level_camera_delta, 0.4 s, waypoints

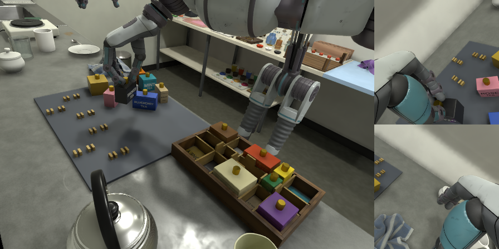R -342 178 1086, 0 100 0, -76 0 -64, 119, tips 21 -14 152, 30 130 154, 6 130 155. L -145 281 623, -2 100 -1, 95 2 32, 7, tips 21 -41 153, 33 -69 155, 8 -69 154. Base. Camera 1339, 6 56 82, 99 -10 0

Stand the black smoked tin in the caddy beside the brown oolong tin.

R501499500500500500500t500500500 L574495468500466499493t501491498i499505498m500504498 B500500500
